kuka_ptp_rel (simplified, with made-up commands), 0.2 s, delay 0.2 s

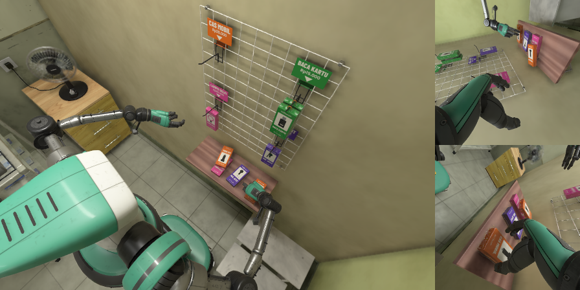R joints 28 47 -31 87 87 -62 -93, 515 -242 46, 43 2 -90, -6 100 -1, 76, tips 15 1 125, 24 92 126, 6 93 125, -10 40 66, -22 39 59. L joints 101 93 -108 124 106 -18 -93, 488 270 265, 87 3 -50, -4 100 -1, 76, tips 15 -1 125, 23 -92 126, 6 -92 126, -10 -40 66, -21 -39 59. Torso joints 376. Base. Camera 101 -342 1131, 40 34 -85, 66 -75 1

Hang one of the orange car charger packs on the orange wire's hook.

R: PTP_REL {A1 0.44, A2 -1.09, A3 -0.32, A4 -1.99, A5 -0.12, A6 0.22, A7 -1.30}
R: GRIP(76.1)
L: PTP_REL {A1 0.00, A2 0.01, A3 0.01, A4 0.03, A5 -0.08, A6 0.00, A7 0.08}
L: GRIP(76.2)
